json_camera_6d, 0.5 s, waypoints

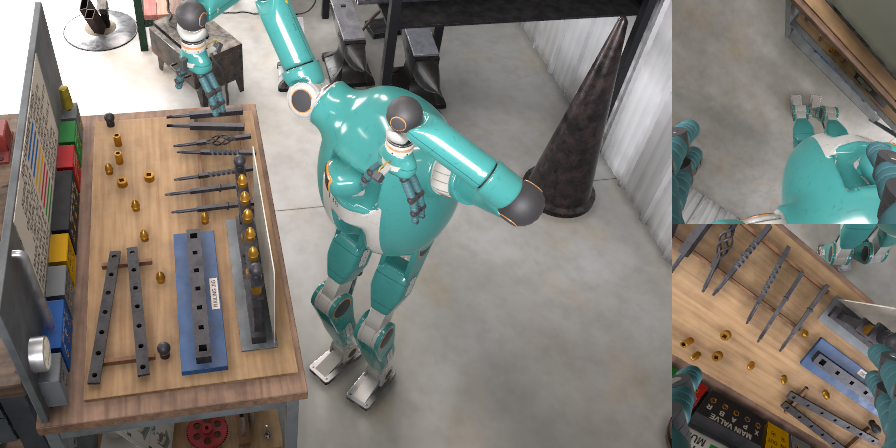R -349 -324 1922, -6 68 73, 76 50 -41, 126, tips 0 -75 146, 12 74 147, -12 74 147. L 121 -56 1654, -6 68 73, -76 -50 40, 126, tips 0 75 145, 12 -74 147, -12 -74 147. Base. Camera 2446, 6 -68 -73
{"right": {"position": [-0.349, -0.324, 1.922], "rotation": [0.644, -0.535, 0.547, 0.763, 0.503, -0.405], "gripper": 0.126, "thumb": [0.000, -0.075, 0.146], "index": [0.012, 0.074, 0.147], "middle": [-0.012, 0.074, 0.147]}, "left": {"position": [0.121, -0.056, 1.654], "rotation": [-0.642, 0.538, -0.546, -0.764, -0.502, 0.404], "gripper": 0.126, "thumb": [0.000, 0.075, 0.145], "index": [0.012, -0.074, 0.147], "middle": [-0.012, -0.074, 0.147]}, "base": [0.000, 0.000, 0.000]}

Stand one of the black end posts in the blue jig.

{"right": {"position": [-0.348, -0.323, 1.921], "rotation": [0.644, -0.535, 0.547, 0.763, 0.504, -0.404], "gripper": 0.126, "thumb": [0.000, -0.075, 0.146], "index": [0.012, 0.074, 0.147], "middle": [-0.012, 0.074, 0.147]}, "left": {"position": [0.122, -0.054, 1.654], "rotation": [-0.642, 0.539, -0.545, -0.764, -0.503, 0.404], "gripper": 0.126, "thumb": [0.000, 0.075, 0.145], "index": [0.012, -0.074, 0.147], "middle": [-0.012, -0.074, 0.147]}, "base": [-0.004, -0.013, 0.017]}
